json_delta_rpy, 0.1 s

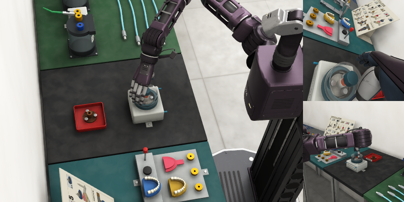R 461 -119 114, 0 0 -100, 45 89 0, 81, tips 13 -21 97, 17 100 98, 4 100 99, -11 101 96, -24 98 78. Base. Camera 592 980 1566, -8 -58 -81, -100 9 3

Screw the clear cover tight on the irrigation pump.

{"arm": {"position": {"x": -0.2, "y": 0.1, "z": -3.0}, "rotation": {"roll": -0.2, "pitch": -0.4, "yaw": 11.2}}}
